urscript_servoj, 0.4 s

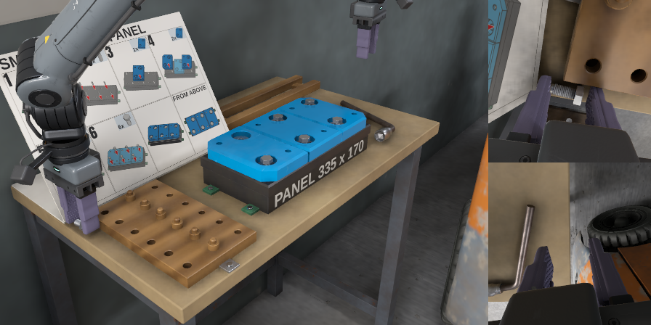R joints -13 30 -8 94 -62 -59 64, 289 -322 112, 0 0 -100, 17 -99 0, 40. L joints 10 32 -15 40 -41 -34 -50, 342 478 -1, 0 0 -100, -100 -4 0, 39. Torso joints 727. Base. Camera -362 831 511, 60 -64 -48, -74 -68 -1
servoj([-0.2303, 0.5291, -0.1396, 1.6341, -1.0798, -1.0288, 1.1255]) # right
rq_move(147) # right
servoj([0.1705, 0.5537, -0.2695, 0.7016, -0.7184, -0.5975, -0.8656]) # left
rq_move(150) # left
set_torso([0.727])
set_base([0.000, 0.000, 0.0000])

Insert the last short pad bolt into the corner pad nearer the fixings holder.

servoj([-0.2302, 0.5290, -0.1392, 1.6338, -1.0806, -1.0285, 1.1257]) # right
servoj([0.1695, 0.5543, -0.2705, 0.7024, -0.7149, -0.5976, -0.8660]) # left
rq_move(181) # left
